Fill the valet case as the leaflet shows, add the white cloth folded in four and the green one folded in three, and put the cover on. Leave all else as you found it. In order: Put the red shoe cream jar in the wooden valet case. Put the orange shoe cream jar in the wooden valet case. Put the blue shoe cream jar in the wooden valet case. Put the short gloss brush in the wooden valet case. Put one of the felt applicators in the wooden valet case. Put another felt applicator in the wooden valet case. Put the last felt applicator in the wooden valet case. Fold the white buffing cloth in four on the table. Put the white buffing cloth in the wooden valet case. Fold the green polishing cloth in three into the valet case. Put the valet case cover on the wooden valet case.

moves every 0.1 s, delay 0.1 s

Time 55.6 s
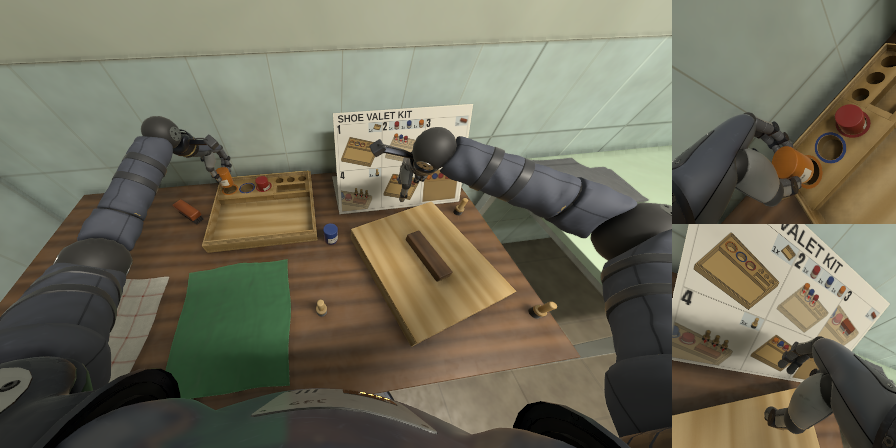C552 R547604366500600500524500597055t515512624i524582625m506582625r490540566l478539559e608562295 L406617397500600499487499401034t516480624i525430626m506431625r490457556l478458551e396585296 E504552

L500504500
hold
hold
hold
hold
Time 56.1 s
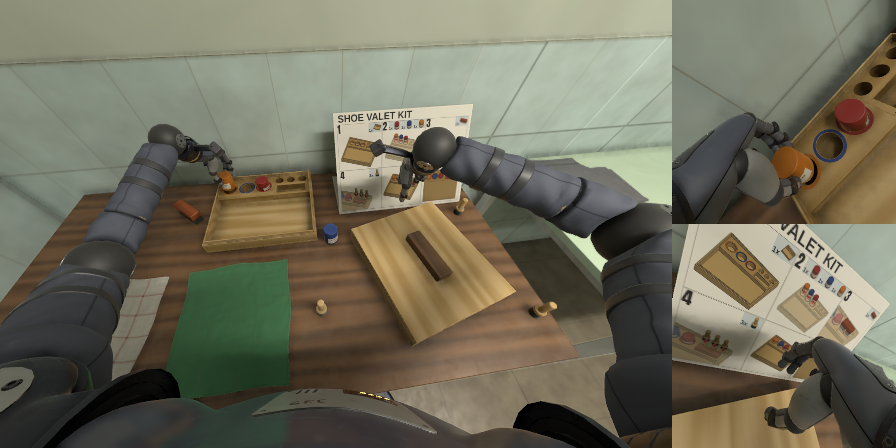C552 R547604366500600500524500597055t515512624i524582625m506582625r490540566l478539559e608562296 L406621397500600500487500401034t516480624i525430626m506431625r490457556l478458551e397586296 E504552

L501499499
hold
hold
L500499500
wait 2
L499501501
L498503501
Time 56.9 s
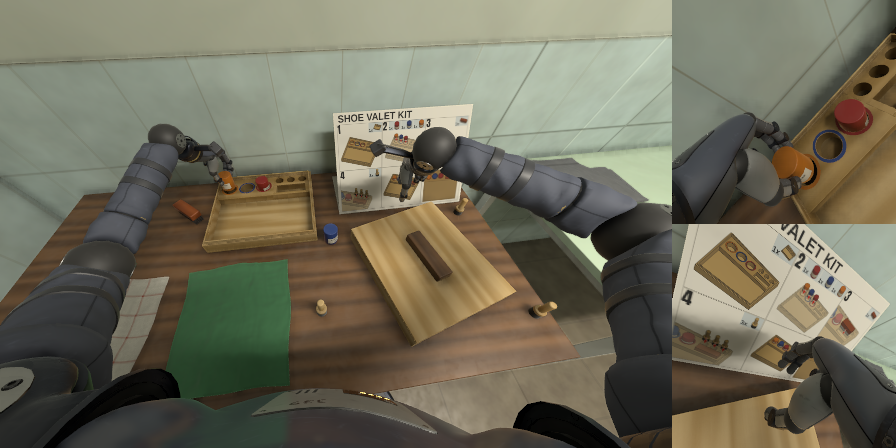C552 R547604366500600500524500597055t515512624i524582625m506582625r490540566l478539559e608562296 L406620397500600500487500401034t516480624i525430626m506431625r490457556l478458551e397586296 E504552

L498504501
L499505500
L500505500
L501506500
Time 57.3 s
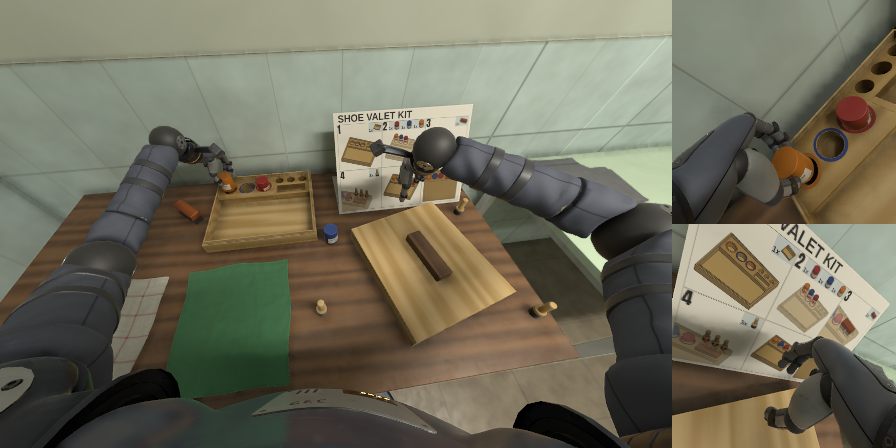C552 R547604366500600500524500597055t515512624i524582625m506582625r490540566l478539559e608562296 L406623398500600500487500401034t516480624i525430626m506431625r490457556l478458551e397587296 E504552

L501506499
L500506499
L499507500
L500506501
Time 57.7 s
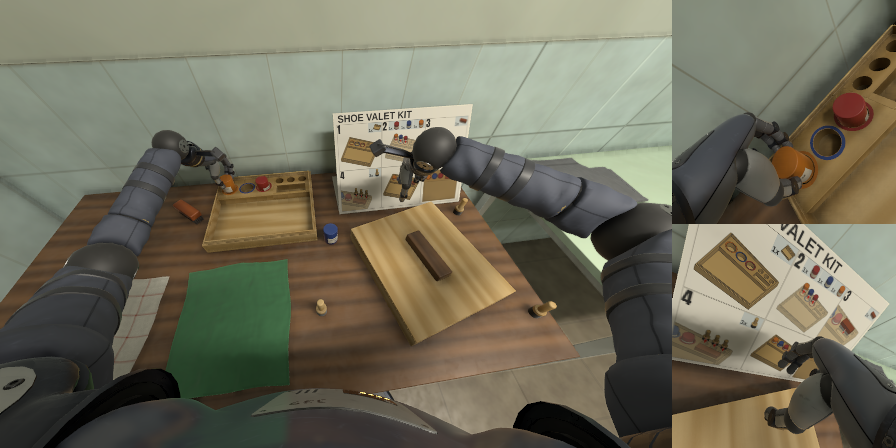C552 R547604366500600500524500597055t515512624i524582625m506582625r490540566l478539559e608562296 L406625398500600500487500401034t516480624i525430626m506431625r490457556l478458551e397588296 E504552

L501505500
L500504500
L500505500
L500505500
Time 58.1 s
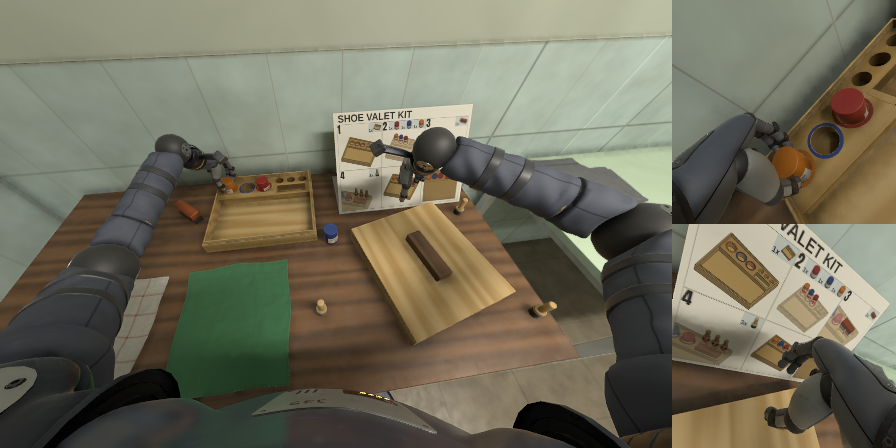C552 R547604366500600500524500597055t515512624i524582625m506582625r490540566l478539559e608562296 L406628398500600500487500401034t516480624i525430626m506431625r490457556l478458551e398589295 E504552

L500505500
L500505500
L500505500
L500500500
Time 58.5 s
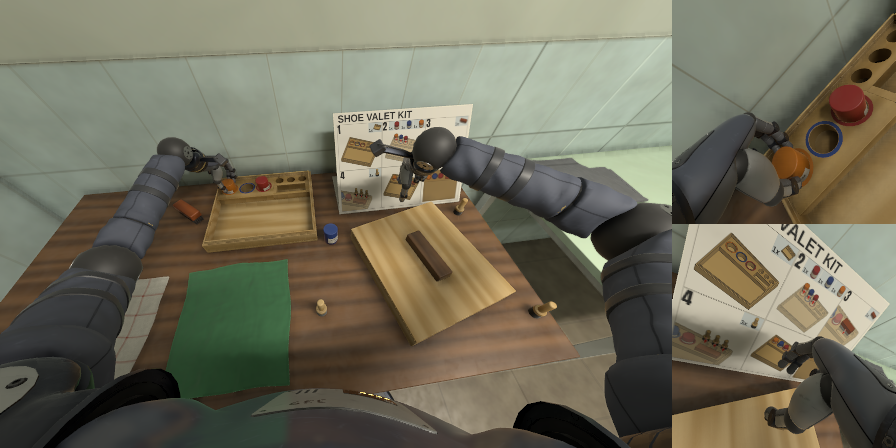C552 R547604366500600500524500597055t515512624i524582625m506582625r490540566l478539559e608562296 L406629398500600500487500401034t516480624i525431626m506431625r490457556l478458551e398589296 E504552

hold
Li497515495m500512495
L500500500
hold
hold
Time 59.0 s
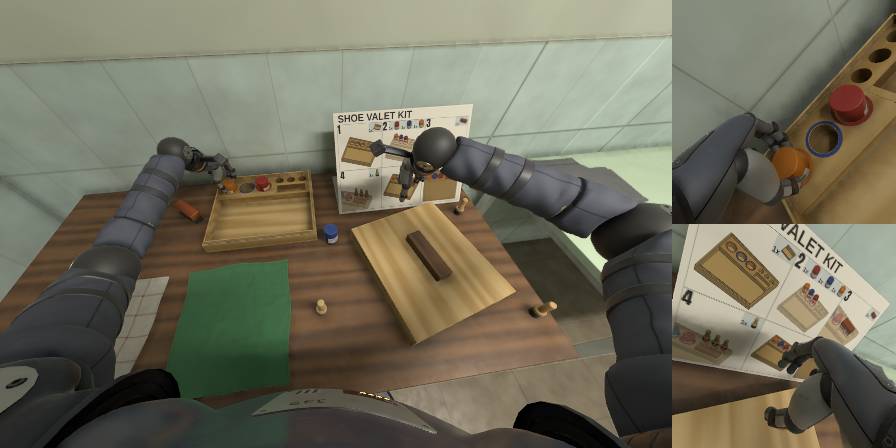C552 R547604366500600500524500597055t515512624i524582625m506582625r490540566l478539559e608562296 L406629398500600500487500401034t516480624i524430625m507431625r490457556l478458551e398589295 E504552

Lt502471492i498514496m499512496
L500499500t501486497i499507498m500506498
L500496500t500501500i500499500m501500500
L500487500t500502500i500499500m500498500
L502478499t500502500i500497500m500497500
L514473493500502500500t500503500i500496500m500496500
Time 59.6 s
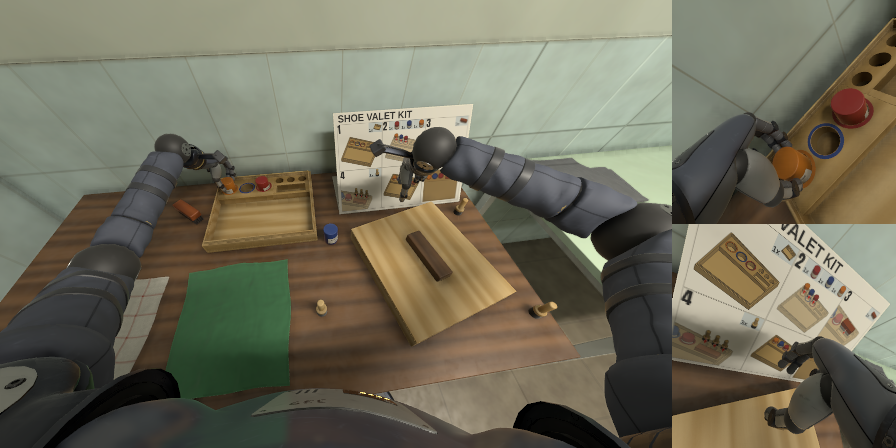C552 R547604366500600500524500597055t515512624i524582625m506582625r490540566l478539559e608562295 L406624398500600500487500401039t516483625i524428625m507429625r490457556l478458551e397588295 E504552

L527476485500504500500t500507500i500492500m500491500r500502502l500501502
L538486479500505500500t500513500i500485500m500484500r500501504l500501503
L543495476500506500500t499512500i500485500m500485500r500503505l501502505
L546499475500506499500r500501506l500501503
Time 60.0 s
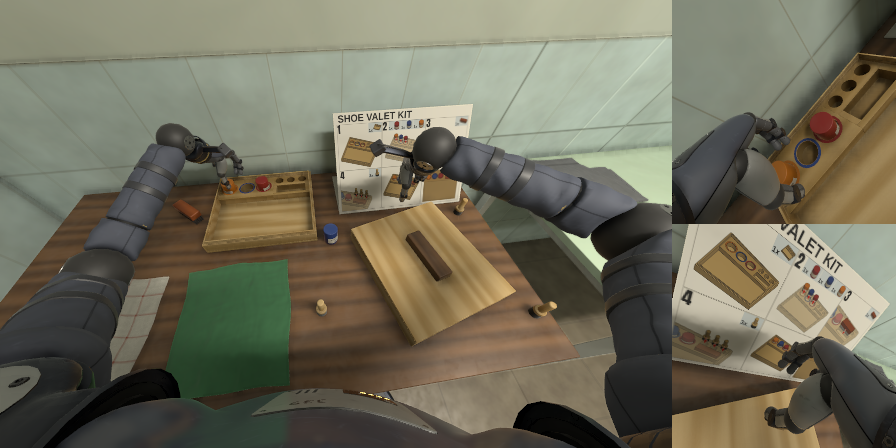C552 R547604366500600500524500597055t515512624i524582625m506582625r490540566l478539559e608562296 L419617391499600500481500402061t516492625i524416625m507416625r490459559l478459553e395589293 E504552

L547499475499506499500l501502504
L547499475499506500500r500499503
L546499475500507500500r500500502l501501503
L546499475500507499500r500500502
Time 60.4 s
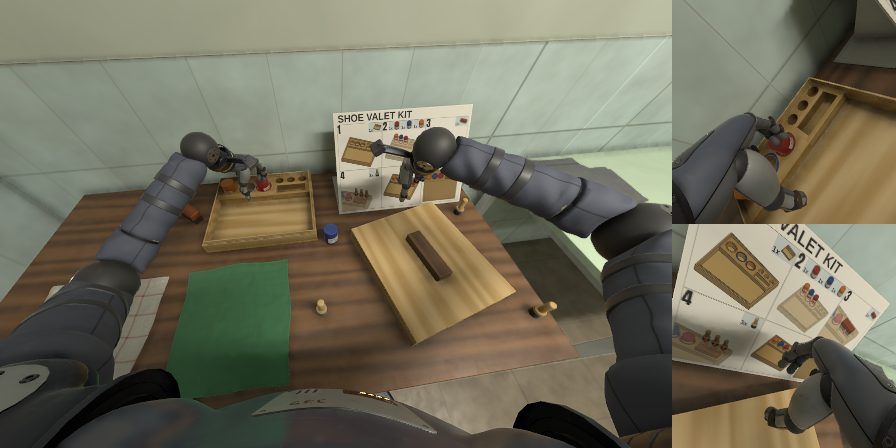C552 R547604366500600500524500597055t515512624i524582625m506582625r490540566l478539559e608562296 L442617379499600500471500404073t515498625i524410625m507410625r490460564l479461558e397595290 E504552

L546499475500506499500m499499500
L546499475499506500500
L547498475499506500500
L547498475500506500500
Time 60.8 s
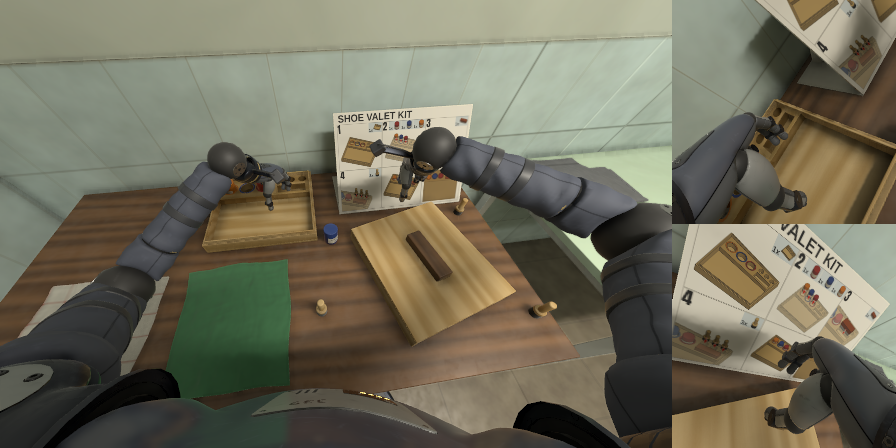C552 R547604366500600500524500597055t515512624i524582625m506582625r490540566l478539559e608562296 L462616368500600500462500407073t515498625i524410625m506409625r490460566l479461559e403599291 E504552

L546499475500506500500
L545499475500506500500
L545498475500506499500
L544499477500506499500
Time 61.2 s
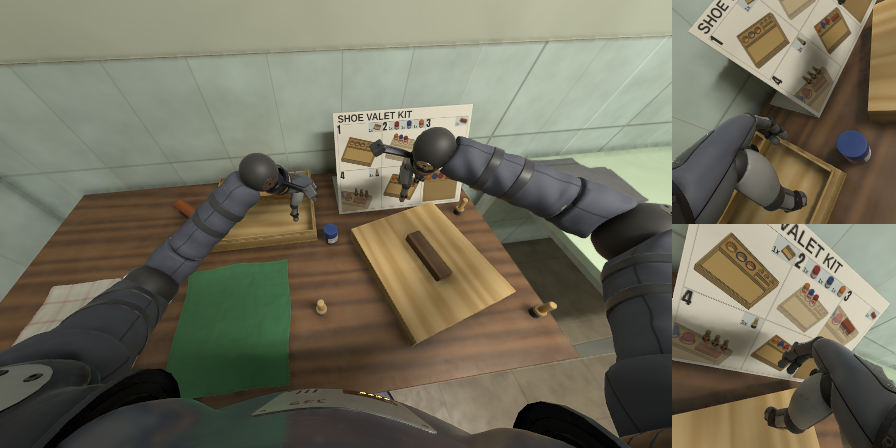C552 R547604366500600500524500597055t515512624i524582625m506582625r490540566l478539559e608562296 L482616357500600501454501411073t515498625i524410625m506409625r490460566l479461559e412603293 E504552

L540500479500506500500
L529504484500504500500
L517508490499502500500
L507506496
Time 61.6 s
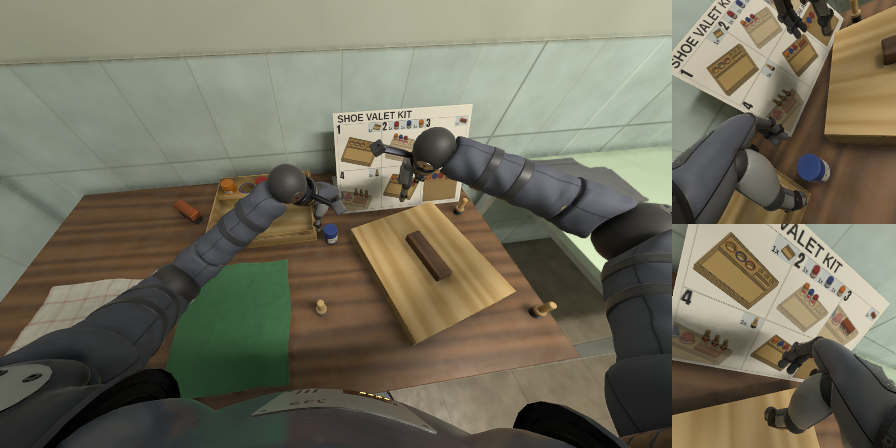C552 R547604366500600500524500597055t515512624i524582625m506582625r490540566l478539559e608562296 L495617349500600500449500414073t515498625i524410625m506409625r490460566l479461559e420606294 E504552

L502502499
L500500500
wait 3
L499500500
hold
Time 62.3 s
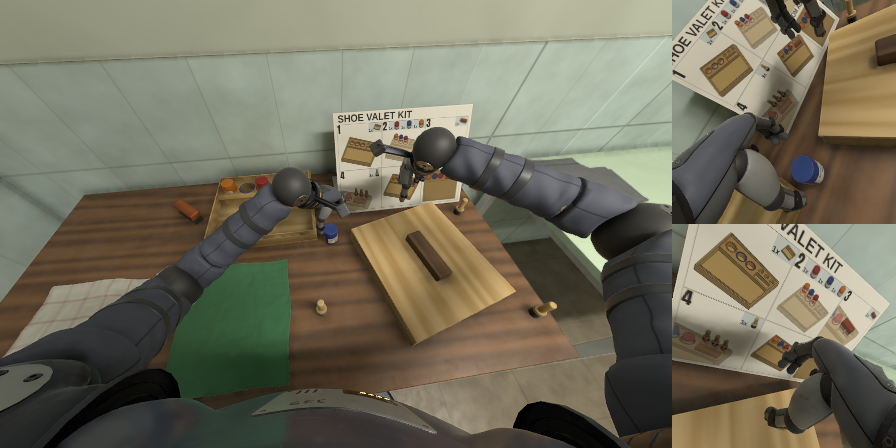C552 R547604366500600500524500597055t515512624i524582625m506582625r490540566l478539559e608562296 L496618349500600500449500414073t515498625i524410625m506409625r490460566l479461559e420606294 E504552

L499500500
hold
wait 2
L500508500t500496500i500506500m500505500
L500516500
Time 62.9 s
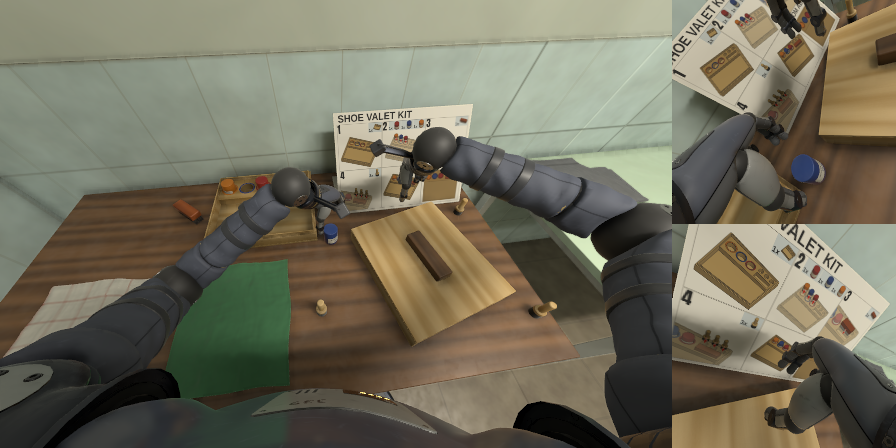C552 R547604366500600500524500597055t515512624i524582625m506582625r490540566l478539559e608562296 L496619349500600500449500414071t515497625i524411625m506410625r490460566l479461559e420606294 E504552

L500522500t500496500i500506500m500505500
L500524499t500496500i500505500m500505500
L500521499t500496500i500505500m500505500e494504492
L500516500t500496500i500505500m500505500
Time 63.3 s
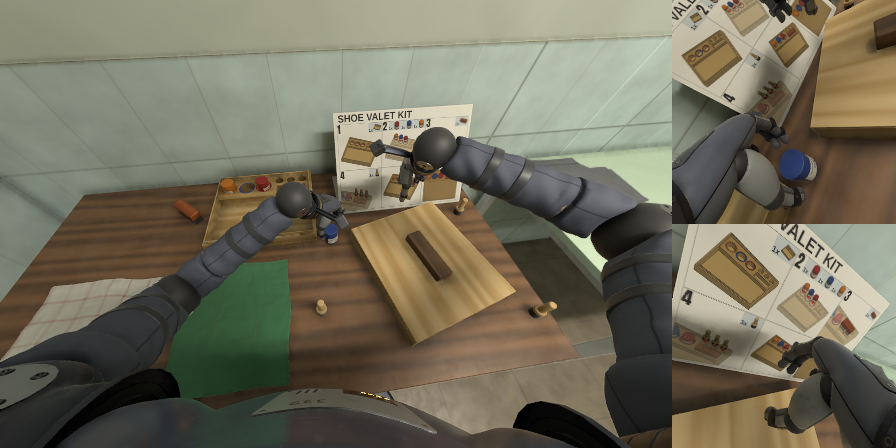C552 R547604366500600500524500597055t515512624i524582625m506582625r490540566l478539559e608562296 L496629349500600500449500414059t515492625i524419625m506417625r490460566l479461559e418609290 E504552

L500508500t500496500i500505500m500505500
Lt500496500i500505500m500505500
Lt500496500i500505500m500505500
Lt500496500i500505500m500505500
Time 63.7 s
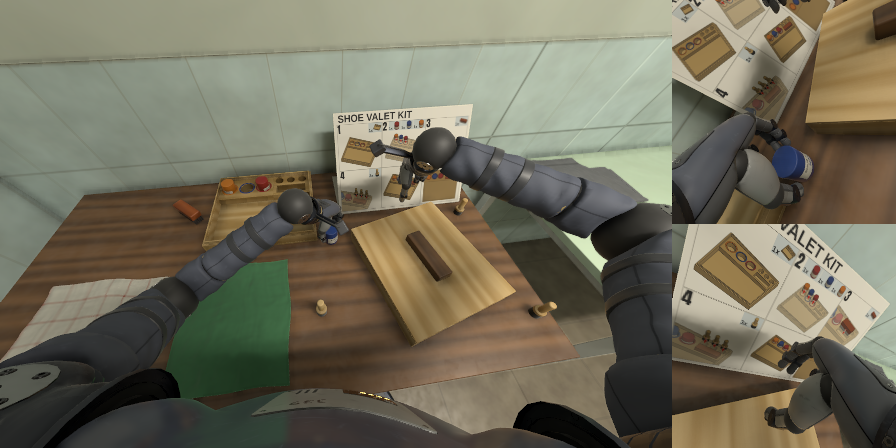C552 R547605366500600500524500597055t515512624i524582625m506582625r490540566l478539559e608562296 L496631349500600500449500414048t515487625i524425625m506424625r490460566l479461559e418609289 E504552

Lt500496500i500505500m500505500
Lt500495500i500505500m500505500
L500500500t500495500i500505500m500505500
Lt500495500i500501500m501505500
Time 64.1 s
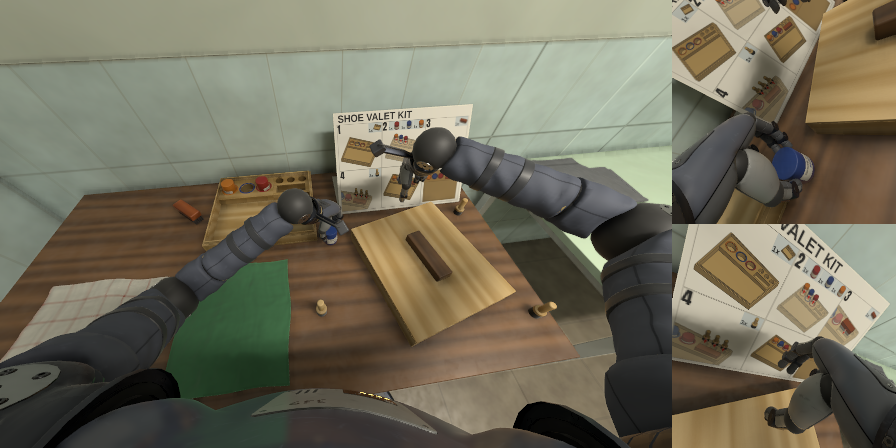C552 R547605366500600500524500597055t515512624i524582625m506582625r490540566l478539559e608562296 L496631349500600500449500414038t515483625i524430626m506430625r490460566l479461559e418609289 E504552

Lt500500499i500499500m501505500
L500498500t501493499i499504499m500503499
L499489500t501481496i499509498m499507497r500500498l500499498
L498478501t502477495i499511497m499509496r500500497l501500497
